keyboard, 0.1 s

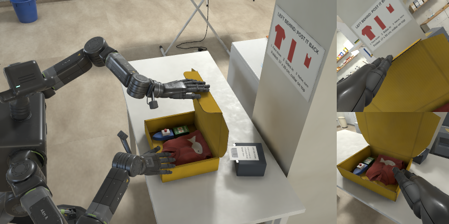R -86 1051 900, -25 86 44, 92 7 39, 29, tips 55 104 74, 27 143 97, 4 153 101, -18 145 97, -40 123 85. L 76 930 1102, 46 88 13, -84 48 -26, 28, tips 55 -104 74, 27 -142 98, 4 -152 104, -18 -144 98, -39 -121 86. Base. Camera 1187, 0 66 75, 100 0 0

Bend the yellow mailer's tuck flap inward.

R> d8 r8 s7 i4 j1 x1 L> d1 r1 s3 x1 middle 0 3 3 little 1 1 0
